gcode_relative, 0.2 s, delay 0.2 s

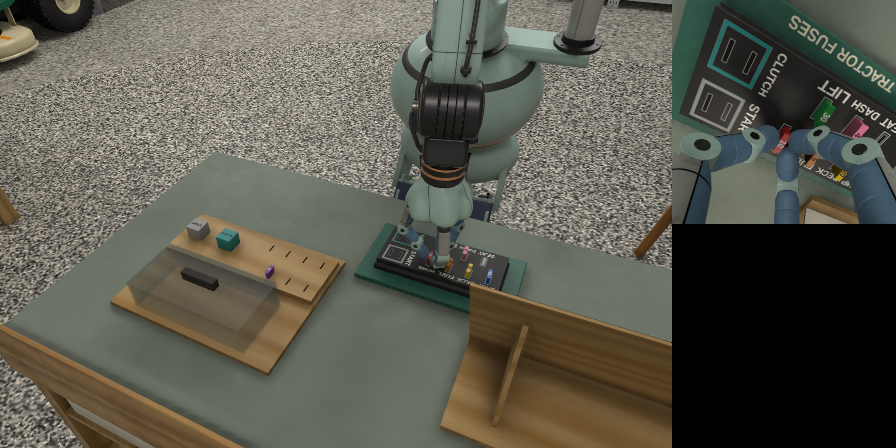R 435 92 802, 1 0 -100, 1 100 0, 8, tips 0 -13 144, 8 8 144, -8 8 144. Base. Camera 1005 218 1354, -68 -35 -65, -43 90 -4

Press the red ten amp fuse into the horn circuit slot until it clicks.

G91 G1 X0.5 Y-2.9 Z6.7 A0.2 B0.2 C0.0 S10.6
M100 (thumb) 0.0 -2.2 0.3
M100 (index) 3.9 1.6 0.6
M100 (middle) -3.2 0.3 1.2
